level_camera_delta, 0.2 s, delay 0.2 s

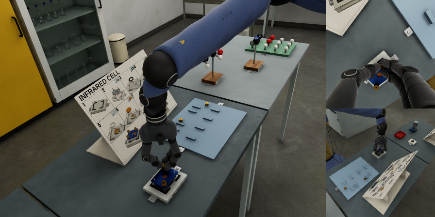R -65 628 596, 0 100 -1, 98 1 17, 0, tips 0 -12 177, 15 9 178, -15 12 178. Camera 684, -6 57 82, 100 10 0

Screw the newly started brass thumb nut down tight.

R501501504500598499501t500504498i500499499m500495498
